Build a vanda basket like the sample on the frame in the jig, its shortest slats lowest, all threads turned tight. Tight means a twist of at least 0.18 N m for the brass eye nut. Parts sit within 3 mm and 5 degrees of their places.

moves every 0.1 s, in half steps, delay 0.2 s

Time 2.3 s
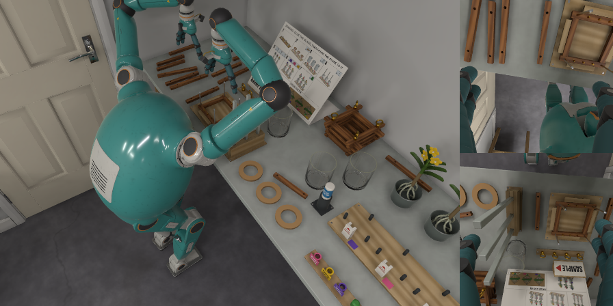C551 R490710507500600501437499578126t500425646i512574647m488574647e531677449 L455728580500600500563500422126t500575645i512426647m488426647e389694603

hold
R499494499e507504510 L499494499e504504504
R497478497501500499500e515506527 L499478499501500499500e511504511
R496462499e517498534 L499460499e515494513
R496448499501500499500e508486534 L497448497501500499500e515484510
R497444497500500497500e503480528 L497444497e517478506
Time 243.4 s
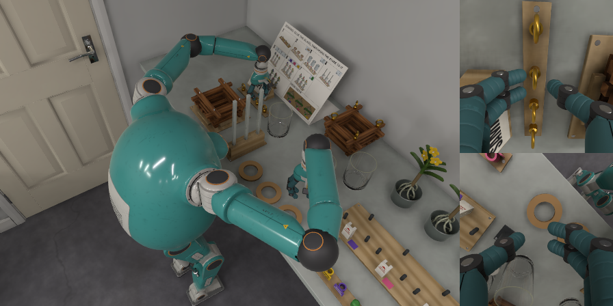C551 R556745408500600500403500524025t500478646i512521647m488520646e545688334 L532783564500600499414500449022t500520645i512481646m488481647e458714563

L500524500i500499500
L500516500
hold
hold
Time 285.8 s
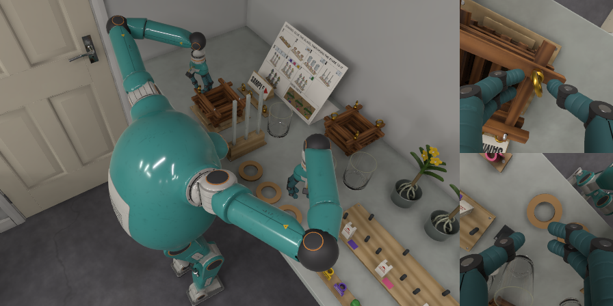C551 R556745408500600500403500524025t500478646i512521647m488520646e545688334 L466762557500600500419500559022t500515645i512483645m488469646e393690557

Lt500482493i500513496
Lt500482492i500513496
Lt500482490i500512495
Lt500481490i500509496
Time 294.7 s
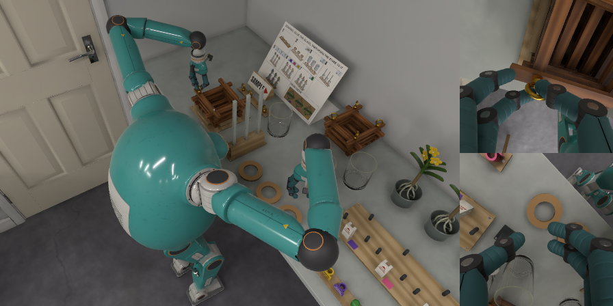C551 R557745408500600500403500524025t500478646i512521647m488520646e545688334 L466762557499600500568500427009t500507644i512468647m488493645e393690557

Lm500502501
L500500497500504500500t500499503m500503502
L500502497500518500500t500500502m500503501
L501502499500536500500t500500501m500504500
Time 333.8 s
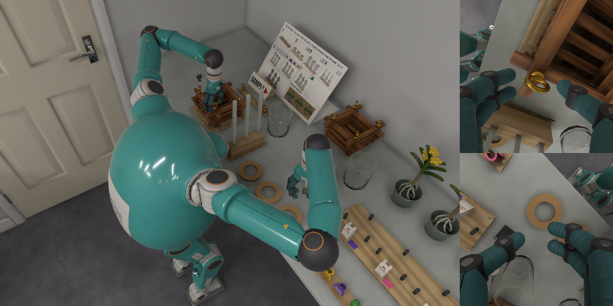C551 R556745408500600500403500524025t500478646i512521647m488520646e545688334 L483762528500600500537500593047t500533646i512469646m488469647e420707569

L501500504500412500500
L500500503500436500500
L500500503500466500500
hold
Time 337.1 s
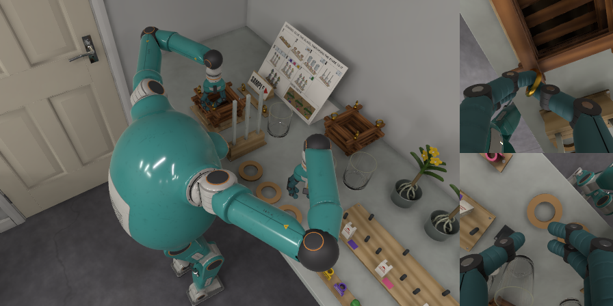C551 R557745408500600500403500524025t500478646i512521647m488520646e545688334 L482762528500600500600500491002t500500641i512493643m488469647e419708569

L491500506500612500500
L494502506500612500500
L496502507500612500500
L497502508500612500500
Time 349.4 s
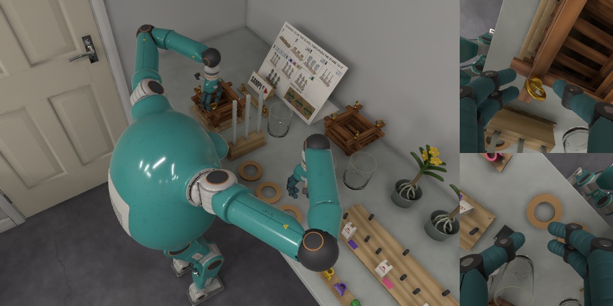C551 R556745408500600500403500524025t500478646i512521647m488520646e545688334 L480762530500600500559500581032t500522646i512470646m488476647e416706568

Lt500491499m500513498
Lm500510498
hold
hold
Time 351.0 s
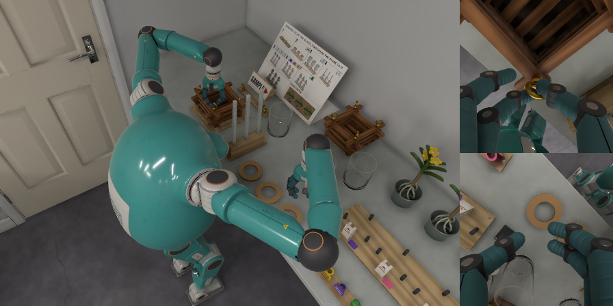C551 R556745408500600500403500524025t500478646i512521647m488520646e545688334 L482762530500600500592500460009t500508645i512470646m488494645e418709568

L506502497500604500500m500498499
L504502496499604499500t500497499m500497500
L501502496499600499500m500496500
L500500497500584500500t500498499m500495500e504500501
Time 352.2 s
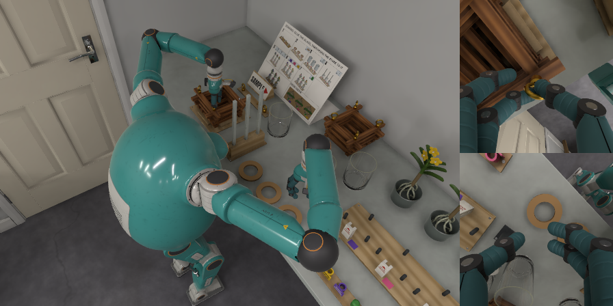C551 R556745408500600500403500524025t500478646i512521647m488520646e545688334 L483762529500600500486500401007t500506644i512470646m488494644e420711569

L500500503500470500500t500501501m500500501
L500500503501488499500m500500502
Lt500500501m500502502
L500500500500500500500t500499501
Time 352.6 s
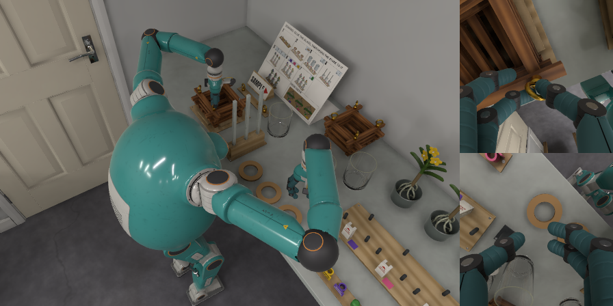C551 R556745408500600500403500524025t500478646i512521647m488520646e545688334 L483762529500600500507500400010t500508645i512470646m488493645e420711569

Lt500510500m500491501
Lt500510498m500492499
Lt500508497m500492499
Lt500510497m500492498
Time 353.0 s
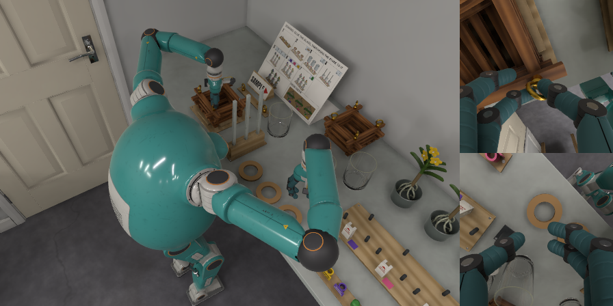C551 R556745408500600500403500524025t500478646i512521647m488520646e545688334 L483762529500600500507500400018t500515645i512470646m488489647e420711569

Lt500516500m500492498
Lt500513502m500489500
Lm500486501
Lm500489502
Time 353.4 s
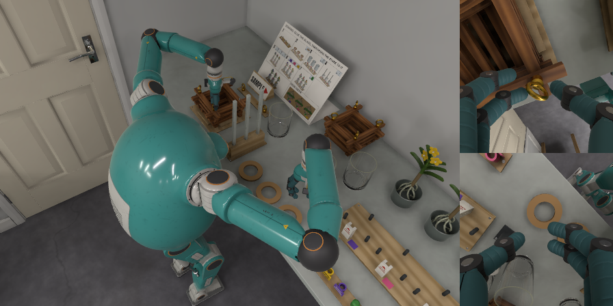C551 R556745408500600500403500524025t500478646i512521647m488520646e545688334 L483762529500600500507500400038t500529644i512470646m488480645e420711569

Lt500501501
hold
hold
L500488500t500492500i500508500m500508500
L501474501t500497500i500501500m500502500
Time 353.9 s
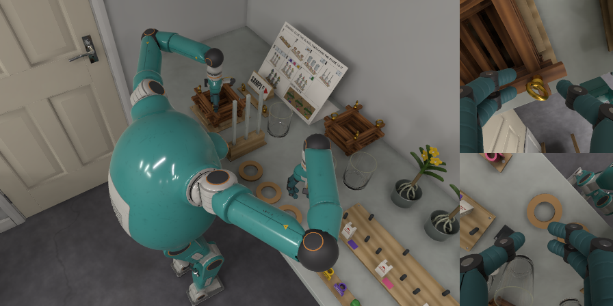C551 R556745408500600500403500524025t500478646i512521647m488520646e545688334 L483762529500600500507500400046t500532645i512470646m488469647e420711569

L504462501500496500500t500489497i500508498m500509498
L507458501500492500500t500495500i500504500m500505500
L514474506500484500500
L524492510500476500500t500498501i500502501m500503501
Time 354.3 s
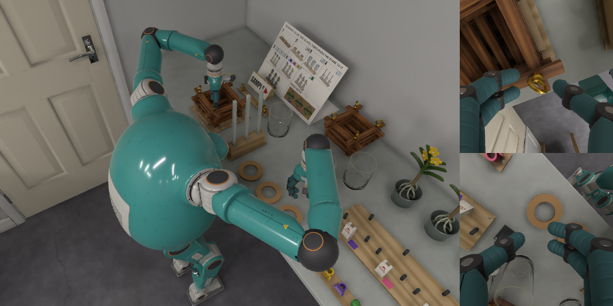C551 R556745408500600500403500524025t500478646i512521647m488520646e545688334 L483756530500600500509500400032t500524644i512475645m488476646e421708569

L535504516499464501500i500504501
L544506519500454500500t500492498i500505499m500506499
L552508524501444501500t500483494i500512496m500513496
L559510526501436501500t500498499i500503499m500503499
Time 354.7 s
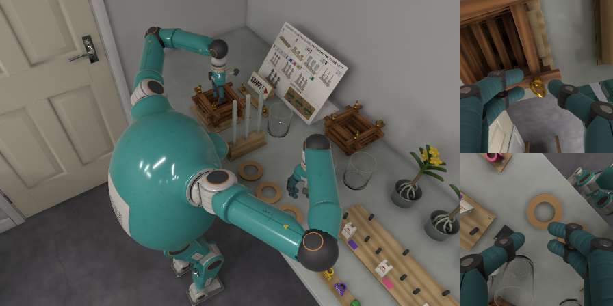C551 R556745408500600500403500524025t500478646i512521647m488520646e545688334 L489754532500600499531500405025t500521645i512479647m488480647e427710569

L565510529501432499500t500506502i500498501m500496501
L566510530501430499500
L566510530501428499500e548504492
L565510529503428500500t500502501
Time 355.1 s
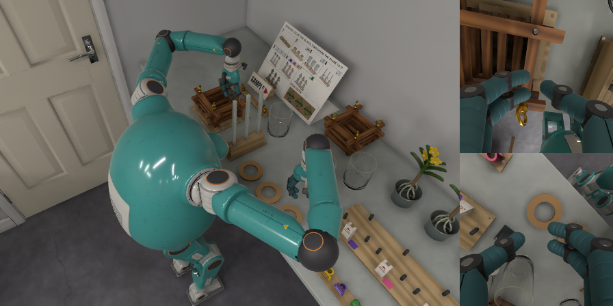C551 R557745408500600500403500524025t500478646i512521647m488520646e545688334 L503756538500600500571500430017t500517644i512483645m488483646e438713569

L565508529503430500500
L566512530500430500500
L566510530501428499500
L563510530501430499500
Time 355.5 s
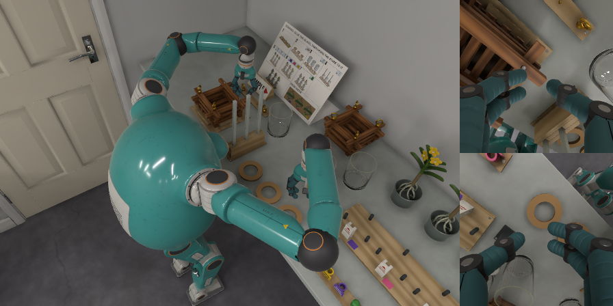C551 R556745408500600500403500524025t500478646i512521647m488520646e545688334 L517758545499600500597501477022t500521645i512481646m488481646e449715566

L559510526501436499500
L555514524503442500500
L545528520503452500500
L535544516501462499500
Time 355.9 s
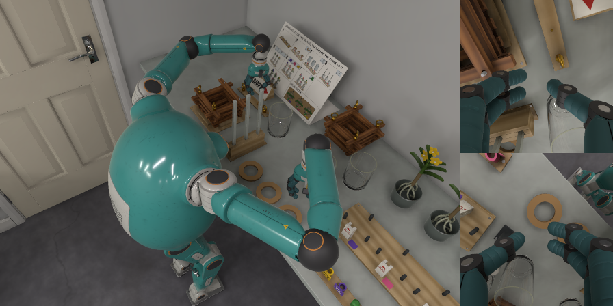C551 R556745408500600500403501524025t500478646i512521647m488520646e545688334 L531760551500600499596501527023t500521645i512481646m488481646e460716562

L523562511501472499500
L513572507501484499500
L506560503501494499500
L501538501
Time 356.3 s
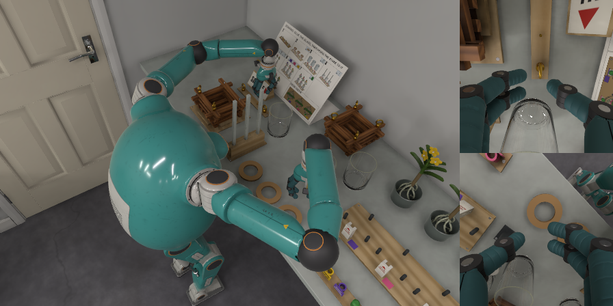C551 R556745408500600500403500524025t500478646i512521647m488520646e545688334 L538771554499600500586501551023t500521645i512481646m488481646e464722559

L500518500
L499506499500500500500
hold
hold
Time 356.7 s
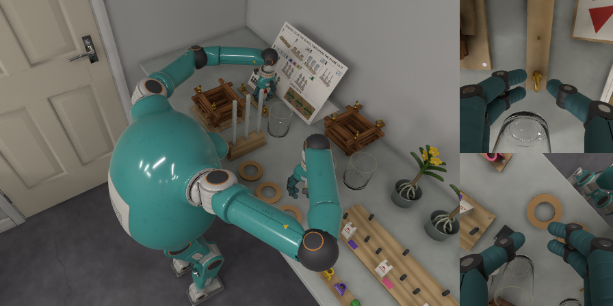C551 R556745408500600500403500524025t500478646i512521647m488520646e545688334 L538778554500600500585500552023t500521645i512481646m488481646e464724559

L506504494
L511512489
L511528489
L509538492
L503540494
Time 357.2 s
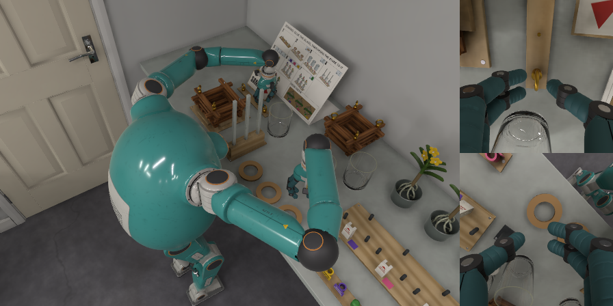C551 R556745408500600500403500524025t500478646i512521647m488520646e545688334 L540780552500600500585500552023t500521645i512481646m488481646e466726558

L500536497
L499526501
L500516500
hold
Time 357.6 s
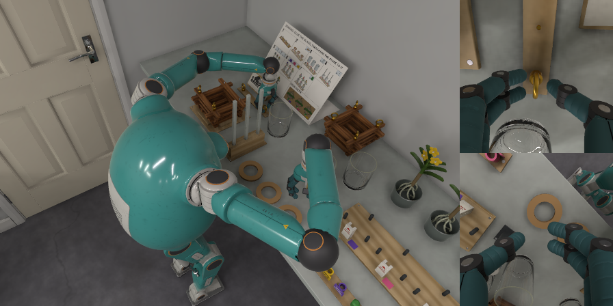C551 R556745408500600500403500524025t500478646i512521647m488520646e545688334 L541788551500600500585500552023t500521645i512481646m488481646e466729557

hold
L500500500
hold
Lt500496500i500503500m500504500
L500504500t500495500i500504500
L500508500t500495500m500504500
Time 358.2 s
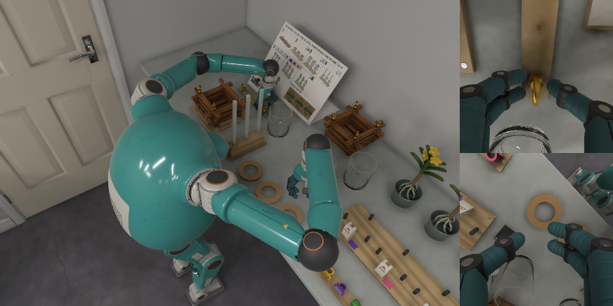C551 R556745408500600500403500524025t500478646i512521647m488520646e545688334 L541789551500600500585500552022t500520645i512481646m488481646e466730557

Lt500495500i500504500m500504500
Lt500495500i500504500m500504500
Lt500499500m500504501
Lt500500499i500504500m500505500
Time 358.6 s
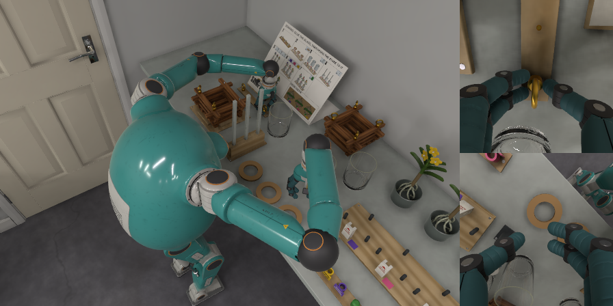C551 R556745408500600500403500524025t500478646i512521647m488520646e545688334 L541790552500600500585500552013t500515646i512486646m488485646e466730557

Li500499500m500505500
Lm500506500
Lm500505500
Lm500505500
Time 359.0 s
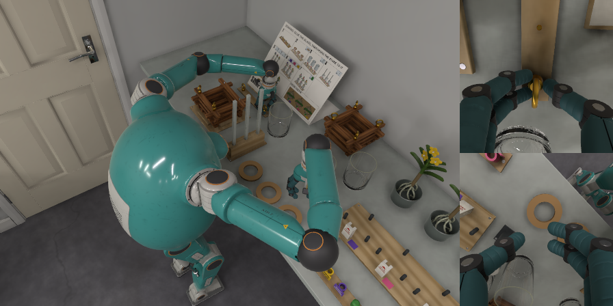C551 R556745408500600500403500524025t500478646i512521647m488520646e545688334 L541790551500600500585500552011t500516646i512487646m488490647e466730557

Lt500497499i500502500m500502499
Lt500494498i500505499m500503498
L501500501t500493498m500503498
L500490500t500496499m500502499
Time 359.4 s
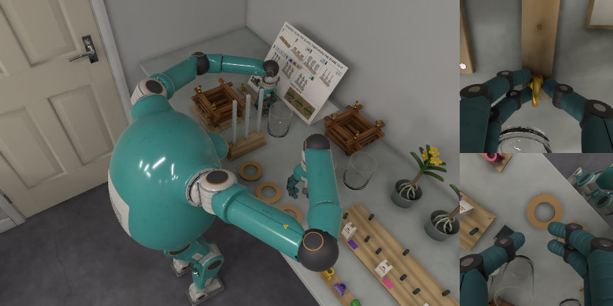C551 R556745408500600500403500524025t500478646i512521647m488520646e545688334 L541790551500600500585500552008t500515645i512486646m488493647e466730557

L500474500
L500450503
L500436503500498500500t500496499
L496444510500490500500
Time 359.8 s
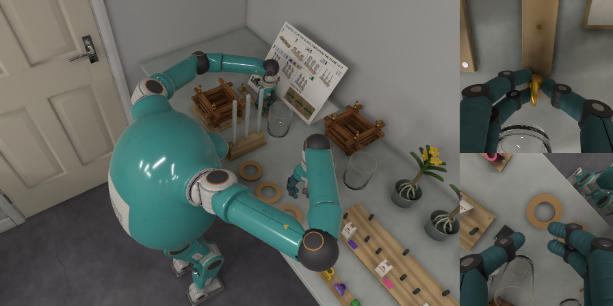C551 R556745408500600500403500524025t500478646i512521647m488520646e545688334 L541786551500600500585500552007t500514645i512487647m488494646e466728557

L491460517500480500500
L487472530500468500500
L483478539500458500500
L476482549500448500500
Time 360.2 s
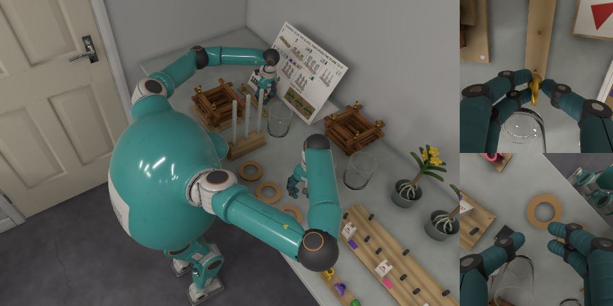C551 R557745408500600500403500524025t500478646i512521647m488520646e545688334 L539775554500600500579500561006t500514645i512487647m488494646e465723559

L471482556500440500500
L468482559500436500500
L464480555501432501500
L459480546501430501500
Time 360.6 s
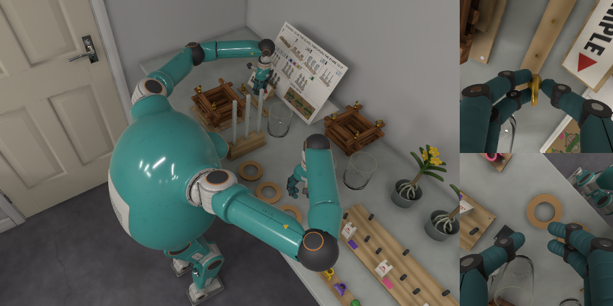C551 R556745408500600500403500524025t500478646i512521647m488520646e545688334 L534771565500600500548500588006t500514645i512487647m488494646e459721562

L453480535500430500500
L449480525500430500500
L445480518500430500500
L442480512501430501500t500496498i500505498
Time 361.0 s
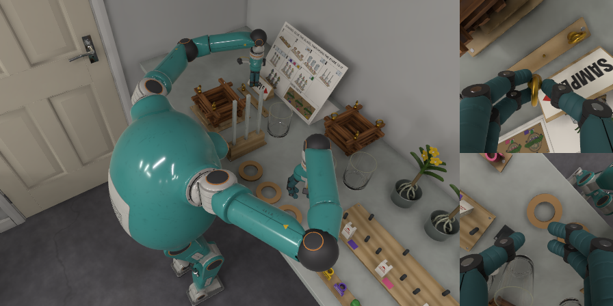C551 R557745408500600500403500524025t500478646i512521647m488520646e545688334 L525767575500600500498500600006t500514645i512487647m488494646e450718566

L439480507501430501500
L436480501500430500500
L436482498500432500500t500495498i500506498
L442484495500440500500m500502499
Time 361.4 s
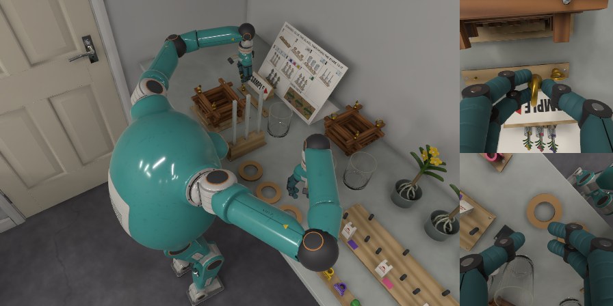C551 R557745408500600500403500524025t500478646i512521647m488520646e545688334 L512763577500600501448499585006t500514645i512487646m488494646e437716568

L451484493500448500500
L459488493499458501500
L466490494499468501500
L477494497500478500500
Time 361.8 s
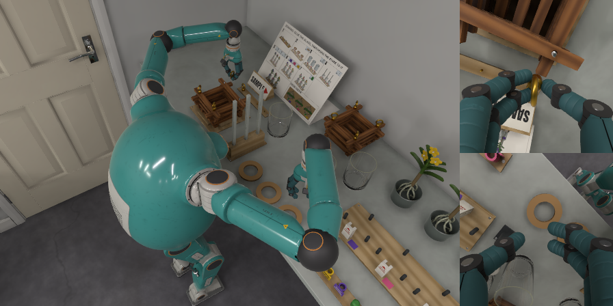C551 R556745408500600500403500524025t500478646i512521647m488520646e545688334 L500759576500600501417500555006t500514645i512487646m488494646e425712569

L487496498500486500500
hold
L499500499
L500500500
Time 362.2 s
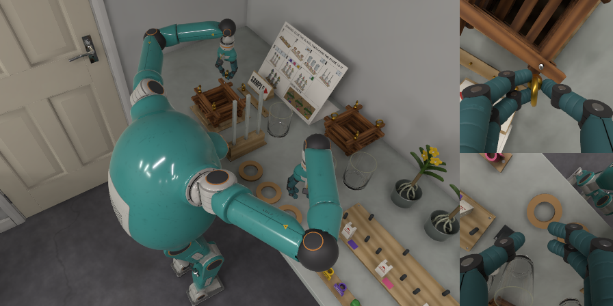C551 R556745408500600500403500524025t500478646i512521647m488520646e545688334 L495758575500600500409500542006t500514645i512487646m488494646e422711569

hold
L500500500
L494506497
L487512496
L487518496
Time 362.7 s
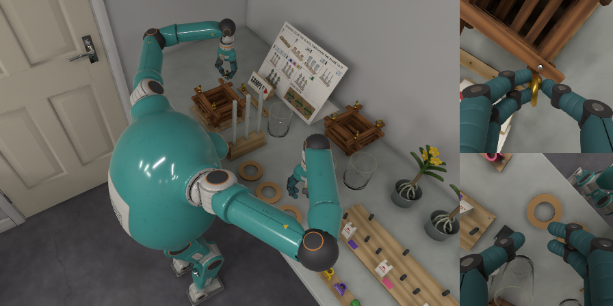C551 R557745408500600500403500524025t500478646i512521647m488520646e545688334 L495759575500600500410500543006t500514645i512487646m488494646e421711569

L490520496
L494516500
L499508501
L500506500
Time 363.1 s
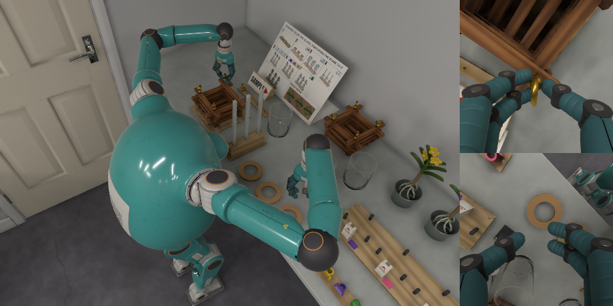C551 R556745408500600500403500524025t500478646i512521647m488520646e545688334 L493762574500600500410500543006t500514645i512487646m488494646e419711569

L501504499
L501502501
L500502503
L499502501
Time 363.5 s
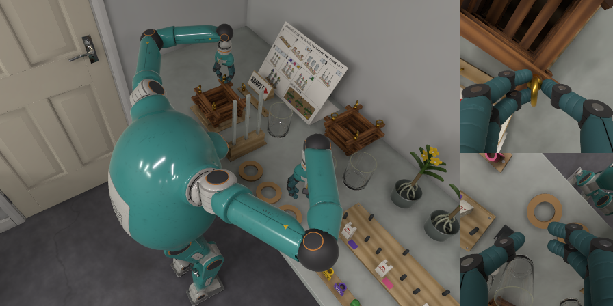C551 R556745408500600500403500524025t500478646i512521647m488520646e545688334 L493763574500600500410500543006t500514645i512487646m488494646e419712569

L497502500
L497504497
L499504496
L503504497t500494498i500507497m500501500
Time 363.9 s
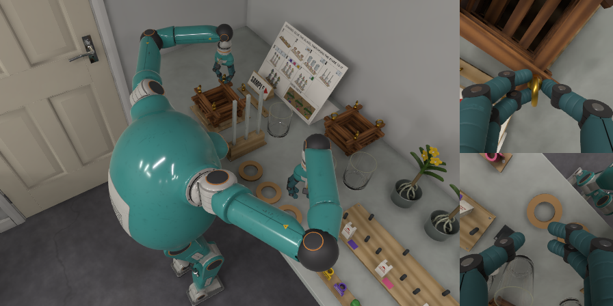C551 R556745408500600500403500524025t500478646i512521647m488520646e545688334 L492764574500600500410500543006t500514645i512487646m488494646e418712569

L504504501
L503504503t500496499i500505498m500500501
L500502503m500501500
L497502503
